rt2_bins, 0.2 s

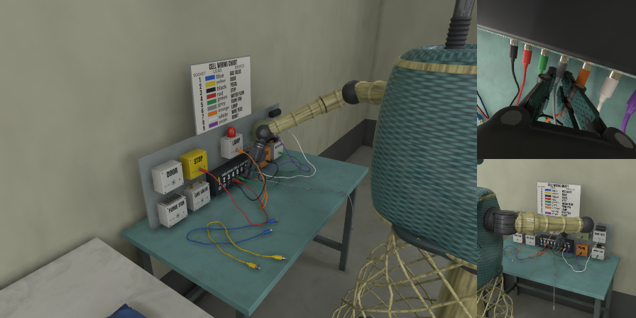R 831 -182 61, 11 42 -90, 2 -91 -42, 14. Base. Camera -26 971 775, 58 -71 -40, -79 -61 -3

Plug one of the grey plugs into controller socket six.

0 127 128 128 128 128 128 255 128 128 128
